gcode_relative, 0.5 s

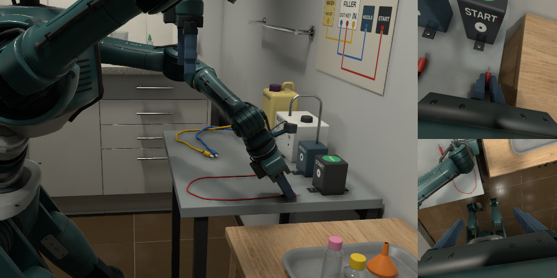R 336 -107 328, 0 0 -100, 0 -100 0, 110. L 595 -60 16, 54 1 -84, 1 -100 0, 12. Base. Camera 229 -967 452, 17 94 -31, 98 -17 4

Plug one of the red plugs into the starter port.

T2 G91 G1 X6.0 Y4.8 Z20.5 A0.0 B0.0 C0.0 S0.3
